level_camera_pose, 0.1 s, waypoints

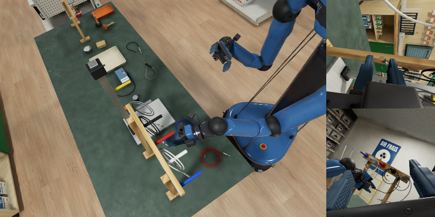R 173 715 622, -30 -42 -86, -56 -65 51, 94. L -77 831 282, -95 27 -18, -30 -95 13, 27. Camera 1091, -10 87 47, 99 12 0
R543679406470458414444435551094 L481708320405527482470405513027

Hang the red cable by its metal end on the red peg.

R543679406469457415444436553094 L481708321406527482470406514027
